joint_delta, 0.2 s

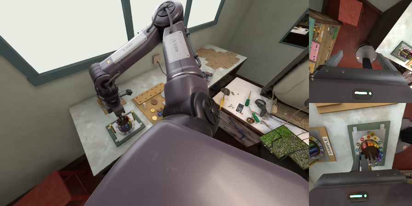R joints -50 127 36 121 -61 7 84, 416 -270 105, 5 -1 -100, -91 40 -5, 5. L joints 147 26 -133 95 -75 48 146, 495 180 335, 0 0 -100, 0 -100 0, 110. Torso joints 726. Base. Head -63 50. Camera 90 -69 612, 28 -57 -77, -89 -45 0

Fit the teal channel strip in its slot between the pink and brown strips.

R497493498500506497499495 B500500500 E500500
